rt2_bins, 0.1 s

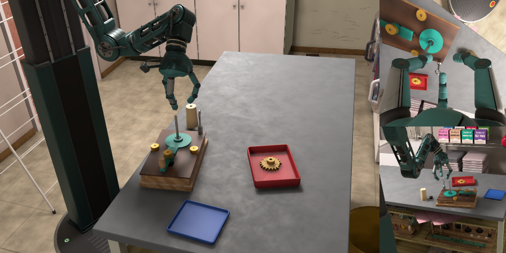R 444 78 175, 0 -1 -100, -39 92 -1, 49, tips 0 -33 152, 29 17 153, -28 16 152. Base. Camera 1246 -664 747, -61 59 -52, 73 68 -7

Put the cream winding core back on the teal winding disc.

0 118 144 127 127 129 140 169 128 128 128 128 128 128 128 128 128 128 128 128
